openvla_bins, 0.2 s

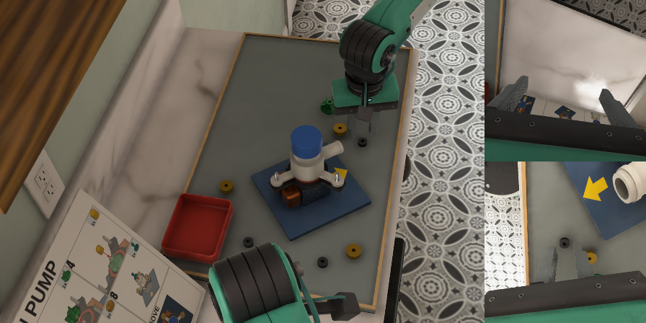R 226 -59 1201, 11 62 78, -99 10 6, 26. L 33 250 784, 10 62 78, -11 79 -61, 110. Base. Camera 980, -10 -61 -78

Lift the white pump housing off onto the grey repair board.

117 111 96 132 150 156 152 128 128 128 128 128 128 255 128 128 128
